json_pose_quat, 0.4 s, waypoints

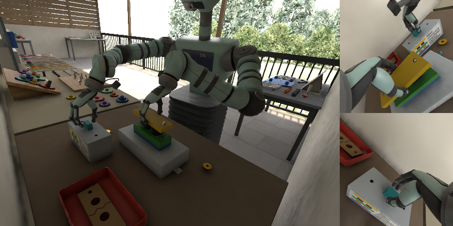R 709 -98 889, -1 9 -100, 99 -15 -3, 29, tips 13 19 104, 20 60 105, 5 61 106. L 577 86 922, 0 0 -100, -99 12 0, 49, tips 13 -9 104, 20 -71 105, 6 -71 105. Base. Camera 947 408 1185, -74 -50 -44, -59 81 7
{"right": {"position": [0.709, -0.098, 0.889], "rotation": [0.037, -0.757, -0.651, -0.022], "gripper": 0.029, "thumb": [0.013, 0.019, 0.104], "index": [0.020, 0.060, 0.105], "middle": [0.005, 0.061, 0.106]}, "left": {"position": [0.577, 0.086, 0.922], "rotation": [0.002, 0.663, -0.749, 0.001], "gripper": 0.049, "thumb": [0.013, -0.009, 0.104], "index": [0.020, -0.071, 0.105], "middle": [0.006, -0.071, 0.105]}, "base": [0.000, 0.000, 0.000]}

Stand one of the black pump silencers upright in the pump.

{"right": {"position": [0.709, -0.098, 0.921], "rotation": [0.037, -0.760, -0.648, -0.028], "thumb": [0.013, 0.018, 0.104], "middle": [0.006, 0.060, 0.105]}, "left": {"position": [0.577, 0.086, 0.972], "rotation": [0.001, 0.660, -0.751, 0.001], "gripper": 0.034, "thumb": [0.014, -0.026, 0.102], "index": [0.019, -0.061, 0.105], "middle": [0.006, -0.062, 0.104]}}
